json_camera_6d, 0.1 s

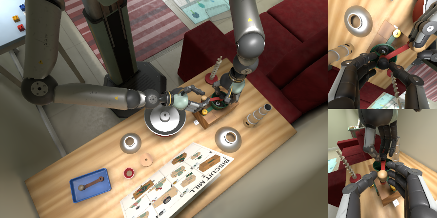R 164 -47 872, 93 -4 37, 19 91 -37, 22, tips 0 -21 145, 23 19 146, 0 19 147, -23 19 146. L 256 -62 879, -3 38 92, -90 -42 15, 28, tips 0 24 145, 23 -21 146, 0 -22 147, -23 -21 146. Base. Camera 977, 2 -38 -92
{"right": {"position": [0.164, -0.047, 0.872], "rotation": [0.327, -0.410, -0.851, 0.187, 0.911, -0.368], "gripper": 0.022, "thumb": [0.000, -0.021, 0.145], "index": [0.023, 0.019, 0.146], "middle": [0.000, 0.019, 0.147], "ring": [-0.023, 0.019, 0.146]}, "left": {"position": [0.256, -0.062, 0.879], "rotation": [-0.442, 0.825, -0.352, -0.897, -0.418, 0.146], "gripper": 0.028, "thumb": [0.000, 0.024, 0.145], "index": [0.023, -0.021, 0.146], "middle": [0.000, -0.022, 0.147], "ring": [-0.023, -0.021, 0.146]}, "base": [0.000, 0.000, 0.000]}

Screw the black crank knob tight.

{"right": {"position": [0.164, -0.047, 0.872], "rotation": [0.327, -0.410, -0.851, 0.187, 0.911, -0.368], "gripper": 0.021, "thumb": [0.000, -0.020, 0.145], "index": [0.023, 0.019, 0.146], "middle": [0.000, 0.019, 0.147], "ring": [-0.023, 0.020, 0.146]}, "left": {"position": [0.256, -0.062, 0.878], "rotation": [-0.455, 0.819, -0.349, -0.890, -0.430, 0.151], "gripper": 0.024, "thumb": [0.000, 0.026, 0.145], "index": [0.023, -0.018, 0.146], "middle": [0.000, -0.016, 0.147], "ring": [-0.023, -0.018, 0.146]}, "base": [0.000, 0.000, 0.000]}
